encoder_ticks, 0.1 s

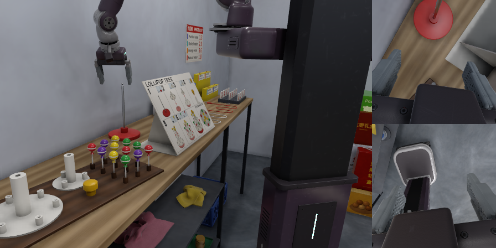R joints 13 23 14 131 0 12 -13, 330 -248 323, 0 0 -100, 0 -100 0, 94. L joints 67 37 32 85 -133 -31 57, 302 539 263, 37 -10 -93, -23 -97 1, 94. Torso joints 979. Base. Camera -768 512 401, 93 -22 -28, -22 -98 3
2193,2309,2209,3537,2049,2186,1902,94,2807,2473,2417,3015,539,1700,2702,94,979,0,0,2048

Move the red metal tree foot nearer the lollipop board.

2193,2309,2209,3536,2048,2186,1903,94,2781,2492,2420,2995,573,1706,2701,63,979,0,0,2048
